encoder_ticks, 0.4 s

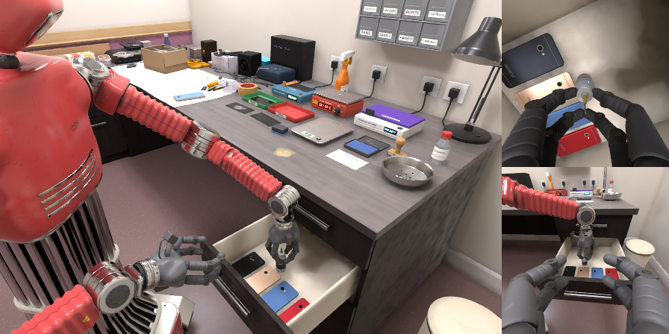R joints 15 47 -41 130 30 -28 99, 456 -58 305, 59 73 -35, 77 -63 0, 54, tips 18 -35 147, 18 35 147, -18 35 146, -18 -35 146. L joints 64 13 -71 46 55 -72 -126, 641 161 83, 4 3 -100, 93 36 5, 18, tips 18 16 146, 18 -18 146, -18 -7 146, -18 4 147. Torso joints 291. Camera 618 -568 874, -10 85 -52, 99 12 0
2223,2579,1579,3522,2387,1732,3172,54,18,-35,147,18,35,147,-18,35,146,-18,-35,146,2779,2198,1241,2574,2675,1227,614,18,18,16,146,18,-18,146,-18,-7,146,-18,4,147,291

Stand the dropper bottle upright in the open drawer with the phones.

2224,2579,1579,3522,2387,1731,3172,54,18,-36,146,18,36,146,-18,35,147,-18,-35,147,2779,2198,1241,2574,2675,1227,614,22,18,18,146,18,-21,146,-18,-10,146,-18,6,146,291
